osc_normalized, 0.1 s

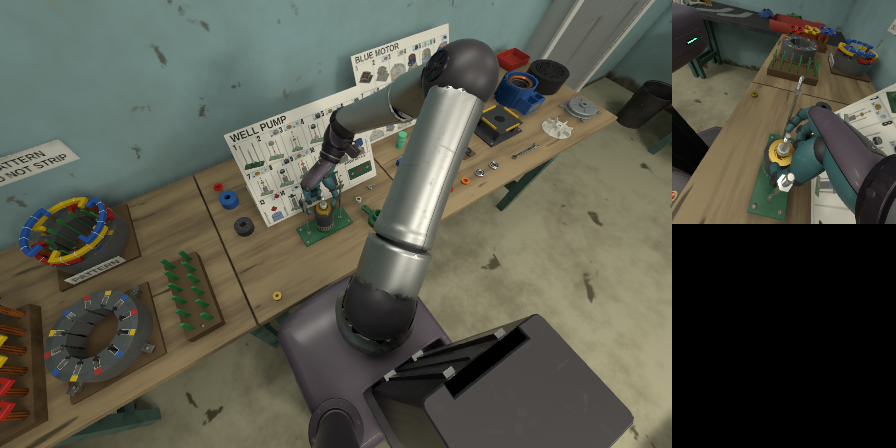R 391 -68 116, -44 6 -90, 13 99 0, 35, tips 17 15 118, 15 86 119, 6 44 71, -10 40 62, -22 39 56. Base. Head -31 60. Camera -1 120 779, 43 -25 -87, -51 -86 0

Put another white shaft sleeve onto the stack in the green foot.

[0.014, 0.001, 0.016, 0.000, 0.000, 0.000, -0.03, -0.005, -0.015, 0.000, 0.000, 0.000, 0.000, 0.000, 0.000, 0.000, 0.001, -0.003, 0.009, -0.004, 0.000, 0.006, 0.000, 0.000, 0.000, 0.000, 0.000]
